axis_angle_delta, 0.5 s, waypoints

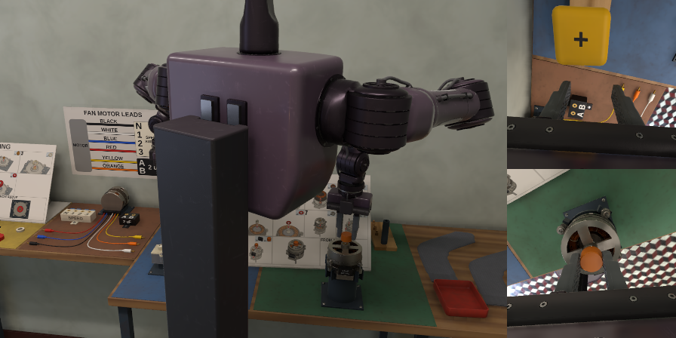R 417 -36 1004, 0 0 -100, 23 -97 0, 29. L 421 681 989, 0 0 -100, -80 -59 0, 54. Base. Camera -642 -502 1606, 75 56 -35, 60 -80 0

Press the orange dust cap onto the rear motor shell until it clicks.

right position: 0.0 0.2 -0.5; rotation: -0.22 0.19 -0.96 0.4; gripper: 0.0
left position: 0.0 0.0 0.0
base: 0.0 0.0 0.0
